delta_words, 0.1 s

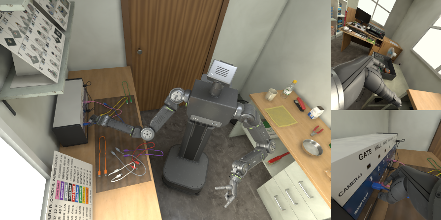R -460 1149 816, -62 77 -15, -24 0 97, 12, tips 13 23 105, 13 58 105, 5 37 61, -9 34 53, -18 34 47. L 393 1081 312, -87 37 -33, -39 -11 91, 61, tips 13 11 103, 13 -88 104, 5 -37 62, -8 -34 56, -18 -32 50. Base. Camera 1282, 6 76 65, 100 -8 0

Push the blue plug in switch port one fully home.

R right 21 up 27 away 6 tipaway 0 open 2t500499500i499501500m500499501r500500502l500500501 L up 1 away 1 close 1t500500500i500499500m500500500r500500500l500500500 B500500500
